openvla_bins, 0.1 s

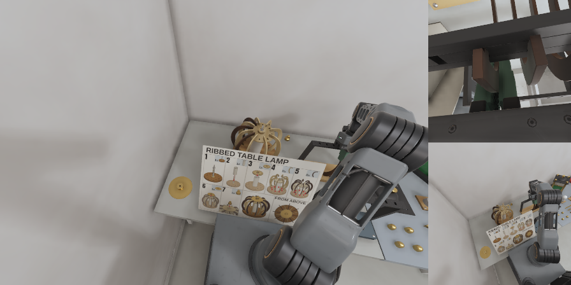R 523 66 658, -8 89 45, 98 15 -12, 4. Base. Camera 737, 0 -62 -79

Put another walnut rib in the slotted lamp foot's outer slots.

125 122 120 128 129 130 0 128 128 128
